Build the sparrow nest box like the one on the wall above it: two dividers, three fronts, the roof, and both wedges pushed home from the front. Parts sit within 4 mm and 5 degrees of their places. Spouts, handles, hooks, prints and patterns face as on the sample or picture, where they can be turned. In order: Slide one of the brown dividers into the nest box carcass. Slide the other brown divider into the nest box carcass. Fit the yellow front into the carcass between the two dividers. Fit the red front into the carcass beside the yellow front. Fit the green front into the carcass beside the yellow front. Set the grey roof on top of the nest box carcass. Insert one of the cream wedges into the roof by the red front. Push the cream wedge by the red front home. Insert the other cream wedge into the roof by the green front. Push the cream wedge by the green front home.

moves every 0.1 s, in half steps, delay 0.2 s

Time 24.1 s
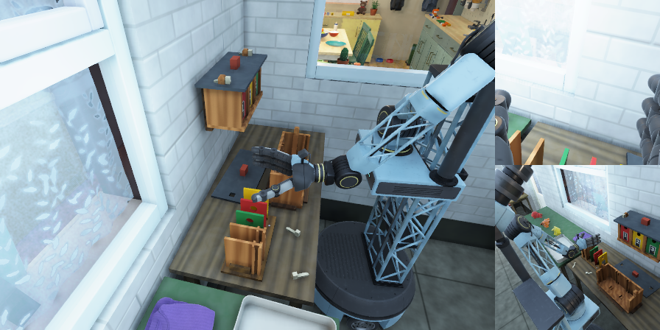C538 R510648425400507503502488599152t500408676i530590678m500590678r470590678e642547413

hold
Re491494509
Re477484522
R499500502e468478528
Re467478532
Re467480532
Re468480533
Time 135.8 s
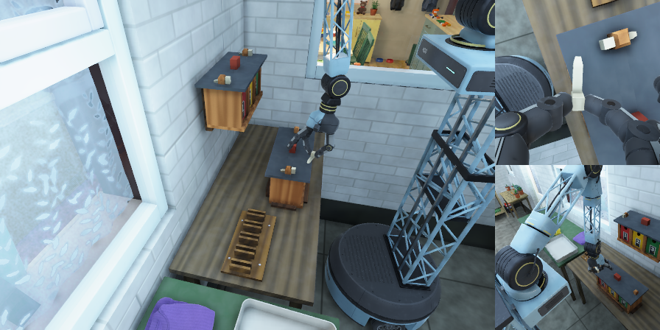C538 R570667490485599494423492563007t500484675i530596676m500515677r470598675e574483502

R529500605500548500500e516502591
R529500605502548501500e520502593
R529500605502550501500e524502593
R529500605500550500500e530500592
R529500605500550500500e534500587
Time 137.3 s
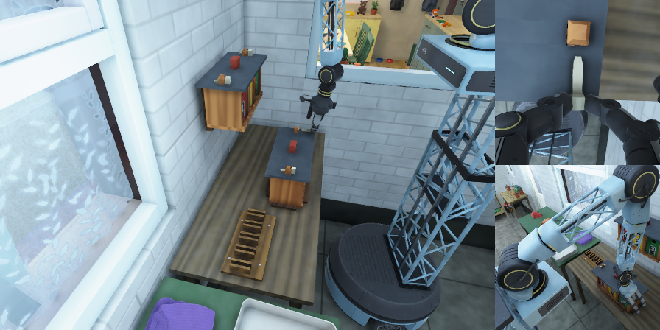C538 R582679553489599510524493597007t500484675i530596676m500515677r470598675e585495553

Rt500515494i500496501m500476489r500495502
Rt500512496m500481492r500495502
R496502498i500499500r500497501
R490506497t500512495
R483508498i500502499r500501499
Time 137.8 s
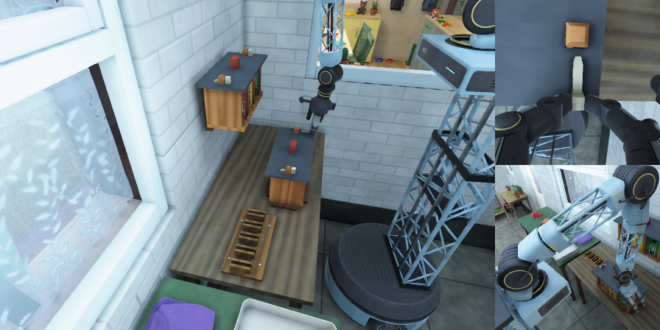C538 R582679553489599511525492597009t500483676i530591677m500515678r470593677e585495552

R478506502
R479504505
R489502503500502500500
Rt500514494i500501500m500479491r500502500
Rt500516493m500475488
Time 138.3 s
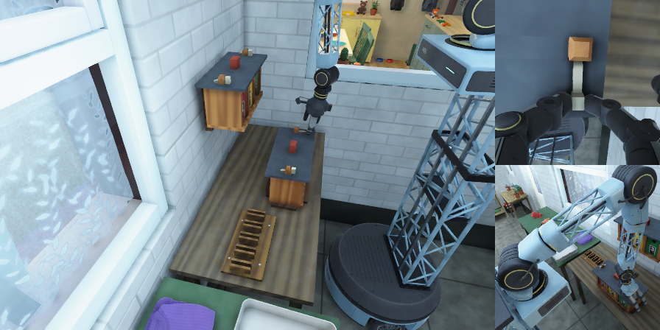C538 R578681553489599510524493597009t500483676i530593677m500515678r470593676e583497550

Rt500519491m500470485
Rt500512495m500481492
Rt500502499m500497499r500499500
R495500502t500499500m500501500
Rt500499500
R495500502t500499500m500500499
R495500502t500499500m500500499
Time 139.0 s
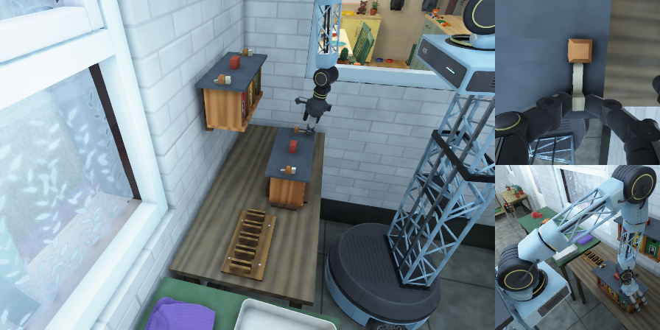C538 R577680553489599510525493596012t500482676i530594677m500517678r470594676e583497550

R496498503t500495500m500503500
R497494501t500491500i500513493m500508500r500514493
R500490500500494500500t500488500i500517491m500511500r500517491
R500488500500482500500t500488500i500520488m500511500r500517490
R500488500501470498500t500489500i500516489m500511500r500516489
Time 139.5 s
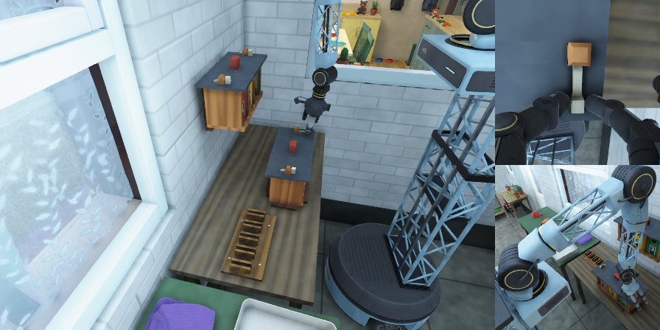C538 R576680553489599511525492597023t500476676i530601673m500522678r470601673e583495549

R500488500500458496500t500489500i500513490m500511500r500514490
R498486499501452494500t500488500i500509493m500511500r500510492
R497486501501450494500t500488500m500512500r500505495
R497484501500450496500t500487500i500502498m500512500
R499484502500450496500t500487500m500512500r500503497
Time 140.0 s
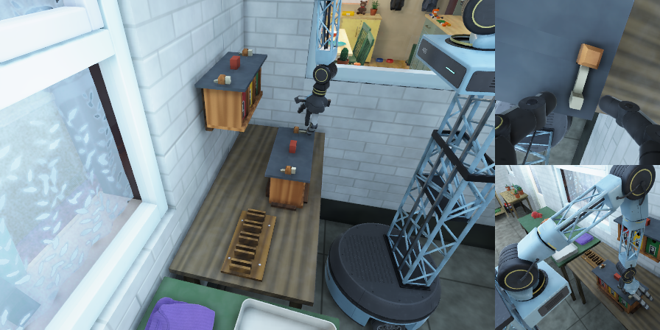C538 R576676553489599508491491599056t500459676i530623658m500539678r470622659e584492548

R496486503500450496500t500489500i500501499m500510500r500503497
R492490502501450494500i500504496m500506500r500503497
R489494503501450494500i500504496
R486498504500452496500r500503497
R486500504500452496500i500504496r500503497
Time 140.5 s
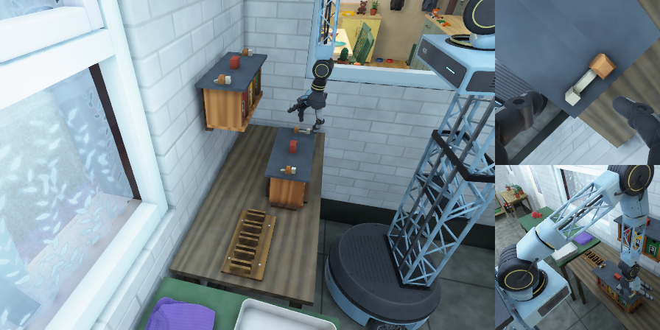C538 R575673554491600504446492584085t500445676i530622659m500554678r470618663e585488547

R486500504500450496500i500503497
R485500503501450494500
R484500505501452494500
R486502504502454496500r500506495
R492506502501462498500i500503497
